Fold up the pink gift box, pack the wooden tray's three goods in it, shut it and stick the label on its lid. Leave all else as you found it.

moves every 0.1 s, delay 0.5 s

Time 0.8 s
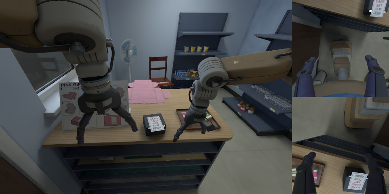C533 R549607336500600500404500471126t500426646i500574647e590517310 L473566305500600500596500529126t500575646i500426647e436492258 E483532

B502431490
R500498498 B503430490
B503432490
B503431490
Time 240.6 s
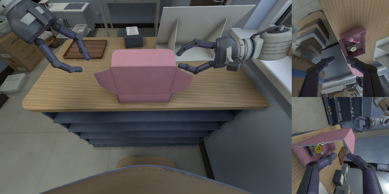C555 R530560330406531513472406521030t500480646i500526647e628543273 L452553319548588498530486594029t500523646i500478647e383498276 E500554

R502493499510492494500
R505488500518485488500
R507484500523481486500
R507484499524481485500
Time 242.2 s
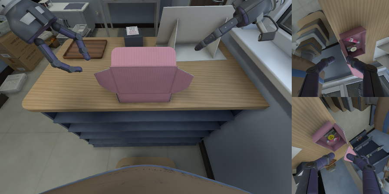C555 R540547329432573496458457420030t500477646i500524646e614509281 L452553319548588498530486594029t500523646i500478647e383498276 E500554

R500507487519472494500
R500507487518474494500e497490495
R500504492511484497500e498493496
R501501496504494499500
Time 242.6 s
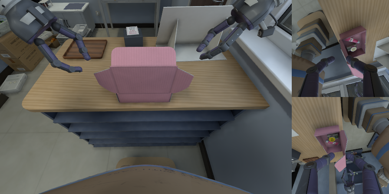C555 R541549325442582495491488401030t500477646i500524646e611502280 L452553319548588498530486594029t500523646i500478647e383498276 E500554

hold
hold
R492512498500500500500 L508512502
R484525496 L515525505
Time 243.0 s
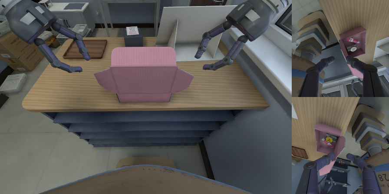C555 R541553320451587497529513405030t500477646i500524646e611498277 L452553319548588498530486594029t500523646i500478647e383498276 E500554

R484526497 L516526505
R488518498 L512519501
R491515497 L509515498
R492514497 L508513497
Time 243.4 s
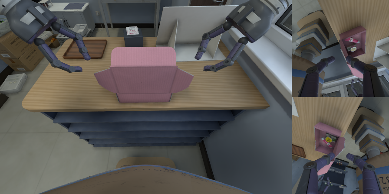C555 R541554320451587497531514406030t500477646i500524646e611497277 L453553319548588498530486594029t500523646i500478647e383498276 E500554

R495508498 L506508498
hold
L500499499
hold
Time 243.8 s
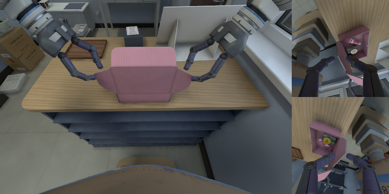C555 R535565319452587497531514406030t500477646i500524646e610503281 L459565320548588498530486594029t500523646i500478647e385503282 E500554

hold
R500499499
Rt500505500i500496500 Lt500495500i500505500
hold
Rt500505500i500496500 Lt500495500i500505500
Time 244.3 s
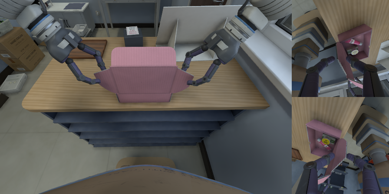C555 R533567319452587497531514406030t500477646i500524646e610504283 L461567320548588498530486594029t500523646i500478647e386504283 E500554

Rt500505500i500496500 Lt500495500i500505500
Rt500505500i500496500 Lt500495500i500505500
Rt500505500i500496500 Lt500495500i500505500
Rt500505500i500496500 Lt500495500i500505500
Rt500505500i500496500 Lt500495500i500505500
Rt500505500i500496500 Lt500495500i500505500
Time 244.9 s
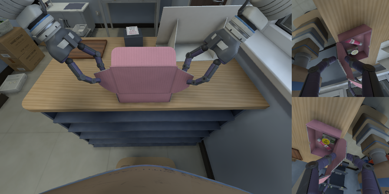C555 R533567319451587497531514406022t500482646i500520646e610504283 L461567320548588498530486594021t500519646i500482647e386504283 E500554

Rt500505500i500496500 Lt500495500i500505500
Rt500505500i500496500 Lt500495500i500506500
Rt500501499i500498499 Lt500498499i500504498
Rt500504498i500492497 Lt500495497i500510495
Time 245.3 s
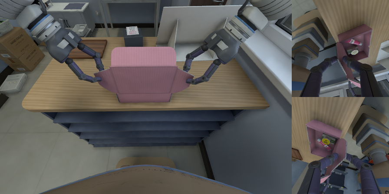C555 R533567319452587497531514406012t500487646i500516646e610504283 L461567320548588498530486594009t500513646i500487647e386504283 E500554

Rt500507496i500487494 Lt500492495i500515492
R500499502t500509496i500486494 L500499501500504499500t500491495
R501500506500499500500t500510495i500487494 L500499504500510499500t500490496
R501500510500495500500t500509496 L501499507501514499500
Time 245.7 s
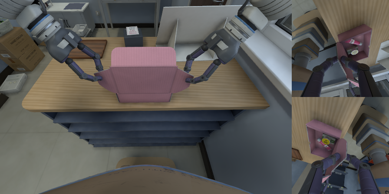C555 R533567319451587497531514406004t500492646i500513647e610504283 L461567320548588498530486594001t500508647i500491648e386504283 E500554

R500499511501489501500 L501500508501515499500t500491496
R499499510501484502500i500488495 L501500508501515499500
R498500509501483502500 L502500507501515499500
R497500508501483501500 L503500507501515498500
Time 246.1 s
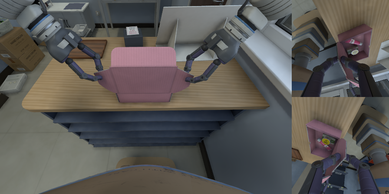C555 R533567319452587497531514406001t500493645i500511646e609504283 L461567321549587497532486594000t500508645i500492646e386504283 E500554

R496500507501483501500 L504500507501516498500
R496500507501483502500 L505500508501516498500
R495500507501483502500 L506500508501515498500
R493500507501483502500 L508500508501515498500
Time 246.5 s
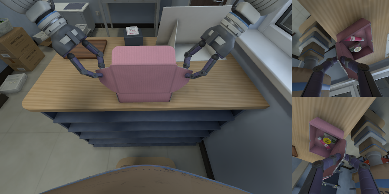C555 R533567324451587490544515412000t500494645i500510645e604503286 L461567324548587487551485585000t500507646i500492646e392503287 E500554

R491500507501483503500 L510499507501515497500
R490500507500484504500 L511499506501514497500
R488500506500484504500 L512500504500514497500
R487500504500485503500 L513500503500514497500
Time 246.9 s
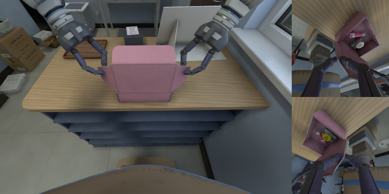C555 R533568327453586479565517426000t500494645i500510645e594501290 L462567328546585476568483571000t500507645i500491646e402501291 E500554

R486500502500485503500 L513500501500514497500
R485500501500485503500 L513500500500514497500
R486500499500486503500 L513500499499513497500
R489500498500489503500 L511500498499510498500
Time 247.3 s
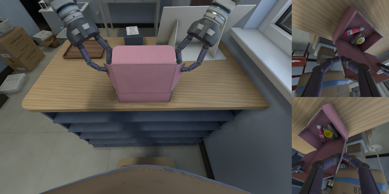C555 R530568331456584468580520443000t500495645i500510645e580500294 L465568331544584467581479555000t500507645i500492646e416500294 E500554

R494500497500494502500 L506500497
L503500496500501499500
R498500497499501500500
hold
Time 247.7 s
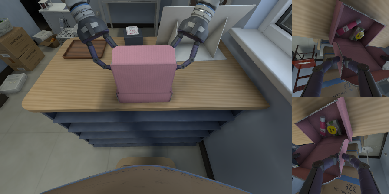C555 R524568333461582458590524463000t500495645i500510645e566503296 L470568332539582459590476537000t500507646i500492646e428502297 E500554

hold
hold
R502499497500505500500t500505497i500489496 L498499498500495501500t500495498i500508498
R506498497501509499500t500493499i500501499 L494498498500491501500t500501500i500501500
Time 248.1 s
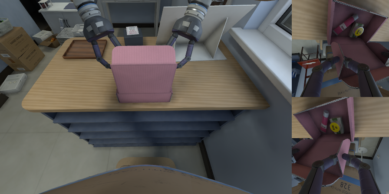C555 R522568333464581454593526474000t500494645i500511645e561506297 L472568332536581454593474528000t500508646i500491646e433504297 E500554

R509497497501510498500t500480500i500514501 L492496497500489501500t500502500i500498500
R510494497500511498500t500476501i500519502 L490495497500489502500t500504500i500496500
R513490499500512498500i500519501 L487490498500489503500t500511500i500489500
R517486501500512498500i500515500 L484485500500489502500t500521500i500478499
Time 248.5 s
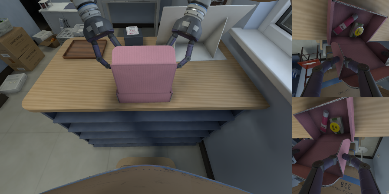C555 R522568333464581454593526473001t500494645i500511645e561506297 L472568332536581454593474528000t500508646i500491646e433504298 E500554

R518481501500511498500i500505500 L482481501500489502500i500476499
R517480501499510498500i500500501 L482481500500489501500i500487500
R515487497497512500500i500497500 L485487497498488499500i500498500
R512495495495515503500 L488495494495486497500
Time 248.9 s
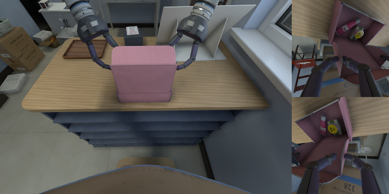C555 R525567333460582459589524461026t500478646i500521646e567502296 L469567333540582460588476540005t500510646i500488647e426501296 E500554

R509502492494515506500 L492502492493484495500
R507506491493515506500i500499500 L494506491493484494500
R505507490493514506500 L495507490493486493500
R505507489493515506500 L495507489493486493500
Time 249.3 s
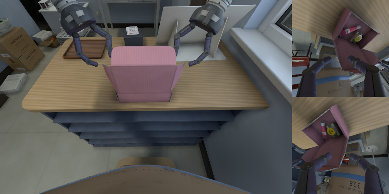C555 R532560334456583466582521447047t500469646i500533646e574498293 L461560334544583467581478554047t500530646i500467646e419496293 E500554

R505507489493515507500 L495507489493485493500
R505507489493514507500 L496507490494485494500
R505508490493515506500 L496508490494485493500
R505508490493515506500 L496507489493485493500
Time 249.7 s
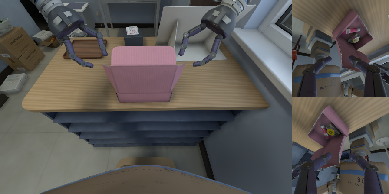C555 R536560332444577470567521429045t500469646i500530646e588500292 L458560332556577471566479572045t500531646i500469646e404500291 E500554

R505507490494514507500 L495507490493486493500
R505507490494515507500 L495507490493486493500
R505507490493515507500 L496507490494486493500
R505507490493514507500 L496507490494485493500
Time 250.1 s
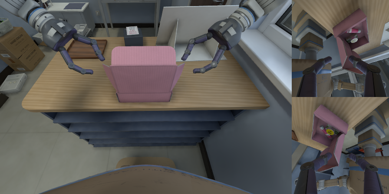C555 R538563329431569476548519414044t500469646i500530646e606512288 L456563328569569478546482587045t500531646i500470646e387512287 E500554

R505507490493514507500 L496507490493485493500
R504507490494514506500 L496507490494486493500
R503503493496509504500 L497504493496492496500
R501500497
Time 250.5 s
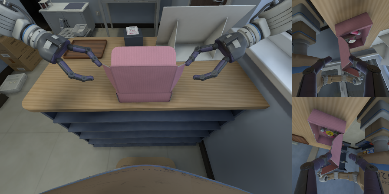C555 R540567325421560487525513404044t500469646i500530646e621524281 L454567325579560488524488596045t500531646i500470646e374524279 E500554

hold
hold
R490498500 L511498500
R480498500 L520498501
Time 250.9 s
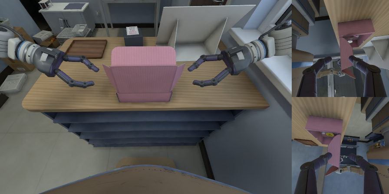C555 R541570322414551499503505400044t500469646i500530646e630534271 L453570321586551501502496600045t500531646i500470646e365533269 E500554

R480499502 L521499503500499500500
R485499503 L516499504
R487499504500500500500 L513498503
R486498503 L513498503
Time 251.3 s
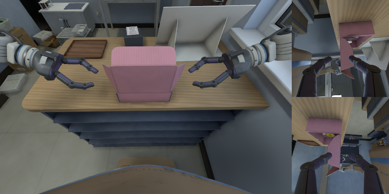C555 R542571322413550501501503400044t500469646i500530646e631534269 L452570321587550502500497600045t500531646i500470646e364534268 E500554

R487498503 L513499504
R487499503 L514499503
R486499501 L514499501
R487498499 L513498499
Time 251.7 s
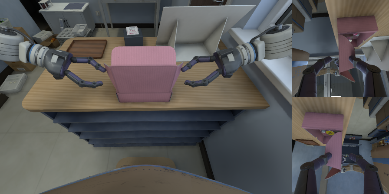C555 R534570323413550501501503400044t500469646i500530646e628535274 L460570323586550502499497600045t500531646i500470646e367534272 E500554

R491498499 L508498499
hold
hold
hold
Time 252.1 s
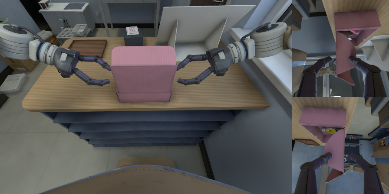C555 R529570325413550501501503400043t500470646i500530646e624535278 L466570324586550502499497600045t500531646i500470646e370535276 E500554

R496499499t500511500i500488500 L505499499t500488500i500512500
R492499499 L509499499
R490499498t500512500i500488500 L510499498t500488500i500512500
R490499497t500512500i500501500 L510499498t500488500i500499500
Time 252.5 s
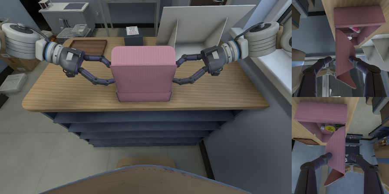C555 R525570325413550501501503400043t500470646i500530646e623536280 L469570325586550503499497600045t500531646i500470646e371535278 E500554

R491499497t500504498i500493497 L509499497t500496498i500506498
R492499496t500506496i500486494 L508499496t500494496i500514494
R493499495t500506495i500477491 L507499496i500517494
R493499495i500482494 L507498496t500496498i500511497
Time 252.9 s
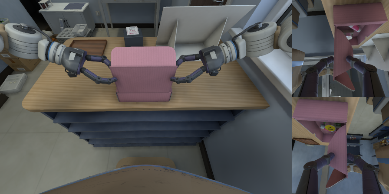C555 R523570325413550501501503400029t500477646i500523647e622536281 L471570325586550503499497600029t500522646i500477647e372535279 E500554

R494499495t500510497i500488497 L506498495t500492498i500508499
R495498495t500510497i500494499 L505499495t500491498
R497498496t500509497i500496500 L503499496
R498498496t500508498i500494499 L502499497t500497499i500502499
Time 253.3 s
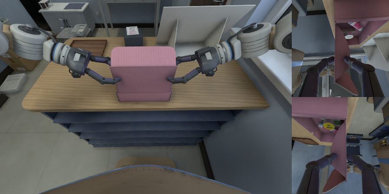C555 R519570324413550501501503400019t500482645i500518645e620536282 L475570324586550502499497600019t500518645i500482645e374535281 E500554

Ri500493498 L502498497t500498499i500504498
R499499499i500491498 Lt500497499i500506498
R499499499t500507498i500490497 L501499499t500496498i500508497
R499499499 Lt500495498
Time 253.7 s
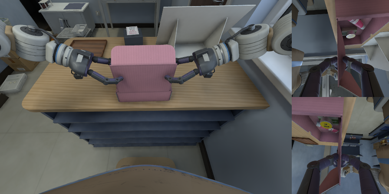C555 R517571323413550501501503400003t500489643i500508642e620536283 L477570322586550502499497600007t500512644i500488644e374535282 E500554

Rt500509497i500489496 Lt500493498i500509497
hold
Rt500507497i500491497 Lt500495498i500507498
Rt500502499i500497499 L500498499t500499499i500502499
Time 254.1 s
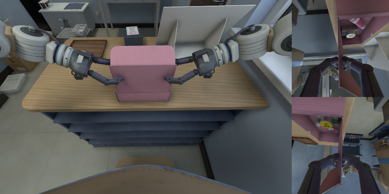C555 R517570322413550501501503400002t500490643i500509644e620537283 L477570322586550502499497600004t500511643i500490643e374536282 E500554

R500499500t500498500i500501500 Lt500502500i500499500
R502499501t500496500i500503500 L498498501t500504500i500497500
R504499502t500495500i500505500 L497498502t500505500i500495500
R505498502t500485501i500514501 L495498502t500513501i500487501
R506498502t500483501i500516501 L494499502t500515502i500485502
R507498502t500484501i500515501 L493499502t500515502i500485502
R508499502t500489500i500506501 L492499501t500511502i500493502
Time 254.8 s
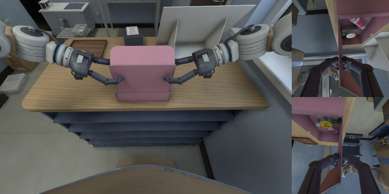C555 R517571323413550501501503400005t500489644i500511645e620537283 L477570322586550502499497600006t500512643i500489644e374536282 E500554

R509499502i500500501 L491498502t500507501i500499501
R511499502t500501500 L489499502t500503501
R512499501t500506500i500498500 L488499501t500498500i500502500
R513499500 L487499499t500494500
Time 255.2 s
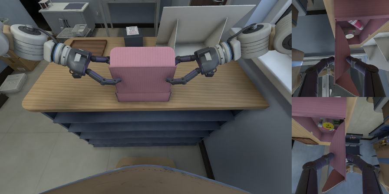C555 R519570324413550501501503400035t500473646i500525646e620536282 L475570324587550503499497600034t500526645i500476645e374535281 E500554

R516499499 L484498498
R518497498501499500500 L482497498501501500500t500496500
R516491498506497499500t500501500 L485492498506503501500e495492493
R511486497510495499500 L489486497510505502500t500499500
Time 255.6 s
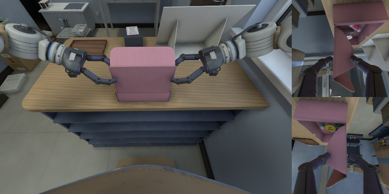C555 R524570325413550501501503400044t500467646i500527647e622536281 L470570325587550503499497600046t500534646i500472647e372535279 E500554

R506483497513494499500 L494482496513507502500
R502481497514493498500 L498482497514507502500
R500481497514493498500 L500481497514507502500
R500481497514493498500 L500481497514507502500
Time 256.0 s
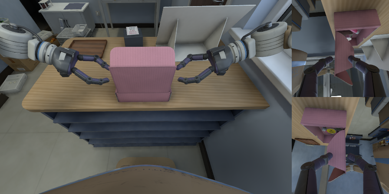C555 R531570325413550501502505400039t500472646i500527647e625536278 L463570325587550503500496600039t500529646i500473647e369535276 E500554

R500481497514493499500 L500481497514507502500
R500481496514492499500 L500481496514508502500
R501482496514493498500 L500482496514507502500
R501483497513494498500 L500483497513506502500
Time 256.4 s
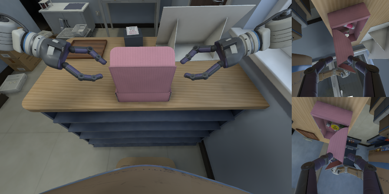C555 R533563325415552503511524404038t500472646i500527647e626532275 L461563324585552504510476597039t500528646i500473647e368531273 E500554

R500488498508496499500 L500488498508504501500
R500495499503498500500
hold
R500499499 L500499499500500500500
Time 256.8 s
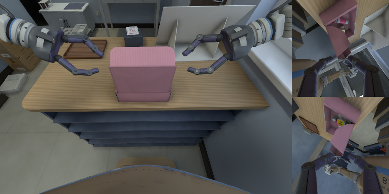C555 R533555324415553504522542412038t500472646i500527647e627528275 L461555323585553506521458588039t500528646i500473647e368527273 E500554

R497499497 L502499498501500500500
R484501494503500501500 L513501494504501499500
R471504491506499502500 L524503492506502498500
R465505494e488501515 L530504495504501499500
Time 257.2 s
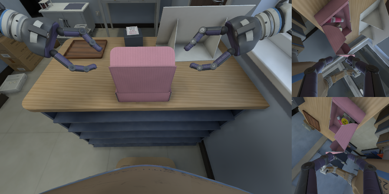C555 R533552324416554506527551418038t500472646i500527647e627526274 L461552323584554507525449582039t500528646i500473647e368525272 E500554

R468505499 L530505500
R479509503499501500500 L521510504499499500500
R490515505498501500500 L510515505498499500500
R497518505497501499500 L503517506497499501500e506504508
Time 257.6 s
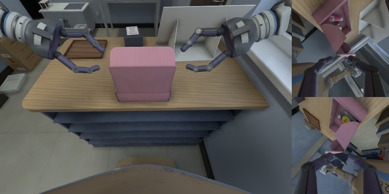C555 R529552322415553507527554420038t500472646i500527647e626526275 L465552322585553508526446580039t500528646i500473647e368525272 E500554

R499517506496501499500 L501517507496499501500e506501507
R500511511492503498500t500502500 L500511511492497501500e509499509
R500506516487506498500 L500506516487494502500e512500514
R500504518484508498500t500503500 L500503518483492502500t500498499e515497515
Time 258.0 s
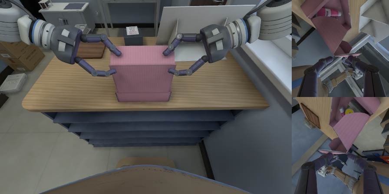C555 R517556323415552507527555421038t500472646i500527647e621527281 L475556322585552508526445580039t500528646i500473647e373527279 E500554

R500505518483508498500t500504500 L500504518483492501500t500497499e515497514
R500506517482509498500 L500505517483491501500e516501514
R500506517482509498500t500505500 L500506517483491501500e516501514
R500508517482508498500 L500507517482492501500t500498500
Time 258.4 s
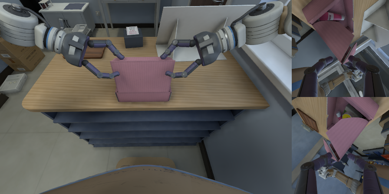C555 R517562327416554505525547415040t500470646i500527647e618529284 L475562327584554506524453585040t500529647i500473647e375527282 E500554

R500509516483508499500 L500508516483492501500
R501510516482508499500 L500509515483492501500
R501511515482508499500 L500510515483492500500
R501512513482508499500 L500511514483493499500
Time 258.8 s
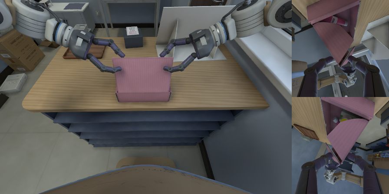C555 R517565335417556501514524404038t500472646i500527647e612528289 L476565335582557502513477596039t500528646i500473647e381527287 E500554

R500513513482508500500t500501499 L500512513483492499500
R500514512482509500500 L500513512483492500500i500501500
R501514511483509500500 L501514511483492499500
R501515509484509501500i500498500 L501515509484491499500t500500501i500502500
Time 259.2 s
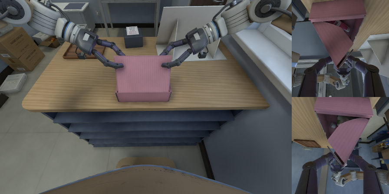C555 R517569342418557495504498400038t500474647i500528647e604528294 L475569342582557497502503600038t500527646i500473647e388527293 E500554

R500516508483509501500 L500515508484491499500t500501500
R500517506483509501500t500501500 L500516507483491499500
R500517506484509501500i500497500 L500517506483491499500t500499499
R500518505484508502500 L500518504484492497500
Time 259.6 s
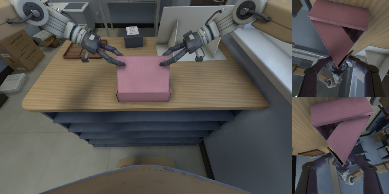C555 R517575348417555490492472404039t500473646i500528647e595530298 L475575348583555491491528596038t500527646i500472647e396530297 E500554

R500516503485506503500 L500516503486495496500
R500509500491503502500t500502499i500496499 L500510501491497498500
R500502498
hold
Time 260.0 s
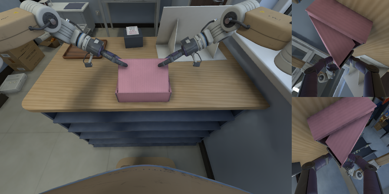C555 R517582352415551488482449416040t500472646i500528647e587534301 L475582352585551489480551583039t500528646i500473647e404534301 E500554

Ri500496499
Ri500495499 Li500503499
Lt500499500
Rt500500501 L501499496
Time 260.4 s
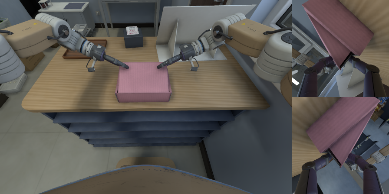C555 R517587354412545485478435427039t500473646i500528647e578539303 L475587354588546486477565572039t500528646i500472647e412538303 E500554

L501498495
hold
Rt500499500i500494499
L501499497
Lt500498500
R500499497503499499500t500499500i500494499 L501498498503501501500
